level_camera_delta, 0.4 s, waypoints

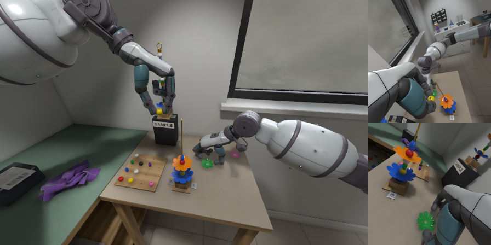R 113 444 414, 0 100 1, -90 0 44, 34, tips 24 21 139, 23 96 140, 9 55 93. L -71 141 329, 3 99 -13, -97 0 -23, 4, tips 22 -40 153, 24 -73 154, 9 -55 79. Base. Head 10 30. Camera 1270, 0 50 87, 100 0 0

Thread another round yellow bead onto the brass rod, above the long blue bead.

R500500500499499501501t500500500i500500500m500500500 L560489485500502500496t502488497i502511496m500500500 B500500500
